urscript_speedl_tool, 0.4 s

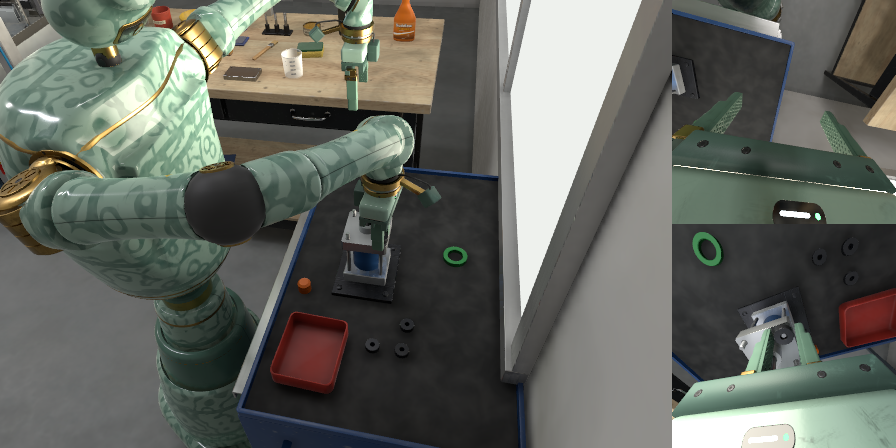R 48 653 613, 0 100 0, -32 0 -95, 30. L 21 573 989, 0 100 0, 22 0 98, 110. Base. Camera 795, -4 71 70, 100 5 0

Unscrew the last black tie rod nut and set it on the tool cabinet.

speedl(in_tool([0.000, 0.001, 0.001, 0.00, -0.01, 2.20]), a=5) # right
rq_move(185) # right
speedl(in_tool([0.000, 0.000, 0.000, 0.00, 0.00, 0.00]), a=5) # left
rq_move(0) # left
set_base([0.000, 0.000, 0.000])
